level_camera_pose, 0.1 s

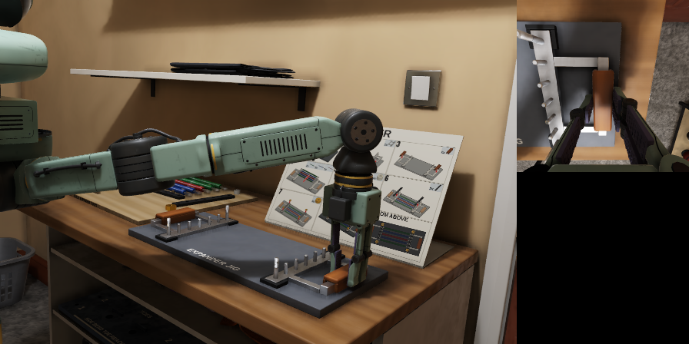R 170 312 776, 1 100 0, 75 -1 -66, 30. Base. Camera 354, 1 19 98, 100 -5 0
R543578444501600500575499434030 B500500500

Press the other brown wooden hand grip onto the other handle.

R543582444500600501575500434019
